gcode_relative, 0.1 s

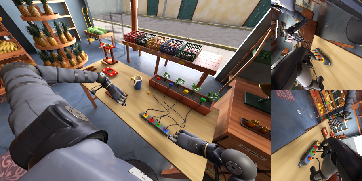R 356 -50 950, 36 18 -91, -22 97 11, 38, tips 14 11 114, 15 83 115, 6 43 74, -10 40 65, -21 39 59. L 378 351 955, 45 -30 -84, 42 90 -10, 38, tips 15 -10 114, 15 -84 115, 7 -44 74, -10 -40 66, -21 -39 59. Base. Camera 115 48 1477, 55 41 -73, 60 -80 0

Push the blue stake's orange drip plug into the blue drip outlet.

T1 G91 G1 X-2.6 Y-4.1 Z4.0 A-0.4 B2.2 C-0.3 S37.4
T2 G91 G1 X0.0 Y0.0 Z0.0 A0.0 B0.0 C0.0 S38.3
